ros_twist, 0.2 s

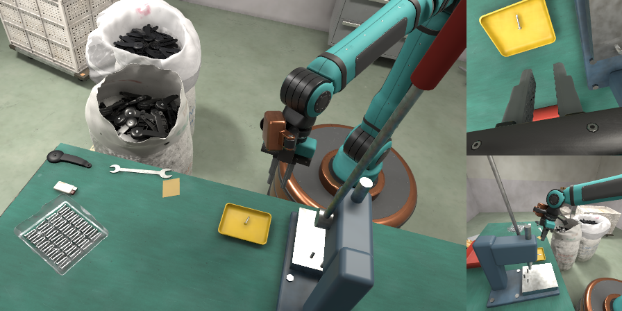R 566 -321 188, 27 -3 -96, 9 100 -1, 22. Camera 1132 -366 846, -68 -8 -73, -23 97 11

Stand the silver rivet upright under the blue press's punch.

twist: {linear: {x: -0.029, y: -0.067, z: -0.208}, angular: {x: -0.09, y: -0.56, z: -0.22}}
gripper: {position: 0.022}
